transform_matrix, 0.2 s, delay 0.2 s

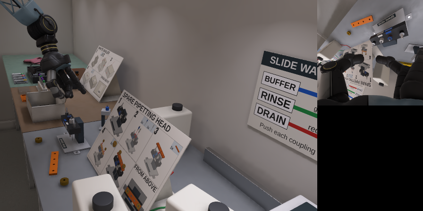R 685 -41 218, 22 -43 -87, 47 83 -29, 30, tips 0 -28 158, 30 125 157, 0 25 160, -30 125 157. Camera 636 -1048 592, 38 85 -37, 92 -37 8
matrix: -0.854 0.469 0.224 0.685 0.345 0.833 -0.432 -0.041 -0.389 -0.292 -0.873 0.218; gripper: 0.030; thumb: 0.000 -0.028 0.158; index: 0.030 0.125 0.157; middle: 0.000 0.025 0.160; ring: -0.030 0.125 0.157

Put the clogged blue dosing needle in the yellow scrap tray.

matrix: -0.527 0.806 0.268 0.704 0.643 0.585 -0.494 -0.006 -0.555 -0.088 -0.827 0.171
